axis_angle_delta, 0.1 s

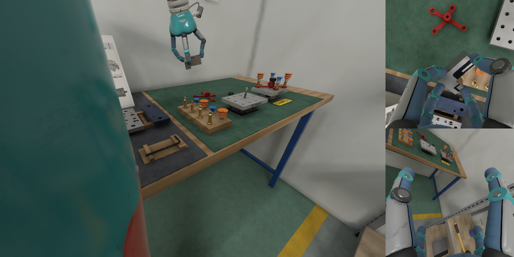R 369 -310 329, 53 78 -33, 82 -58 -5, 126, tips 0 -73 123, 72 0 123, 0 72 123, -72 0 123. L 397 543 194, 30 17 -94, 84 -51 18, 54, tips 0 48 123, 15 0 123, 0 -20 123, -33 0 123. Base. Head 58 32. Camera 124 76 229, 45 72 -53, 85 -53 0

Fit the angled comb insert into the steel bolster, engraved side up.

right position: 0.0 0.0 0.0
left position: 0.9 -3.5 0.7; rotation: 0.48 -0.19 -0.86 16.3; gripper: 3.9; thumb: 0.0 -1.8 -0.3; index: -2.3 0.0 -1.3; middle: 0.0 2.3 -1.2; ring: 2.4 0.0 -0.9
base: 0.0 0.0 0.0
head: -0.1 0.0
